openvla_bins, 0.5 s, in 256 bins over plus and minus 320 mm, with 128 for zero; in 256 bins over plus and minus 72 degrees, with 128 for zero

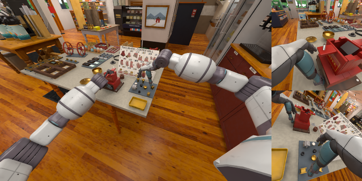R 77 -86 750, -2 72 69, -62 -55 56, 119, tips 21 -14 152, 34 129 154, 9 130 155. L -284 -44 819, 20 29 94, 92 28 -29, 119, tips 19 11 151, 34 -130 154, 9 -130 154. Base. Head -22 44. Camera 595, 0 -72 -69

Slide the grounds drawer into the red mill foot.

129 128 130 129 128 127 255 128 128 128 128 128 128 128 128 128 128 128 128 128 128 128 252 128 128 128 128 128 128 128 128 128 128 128 128 128 128
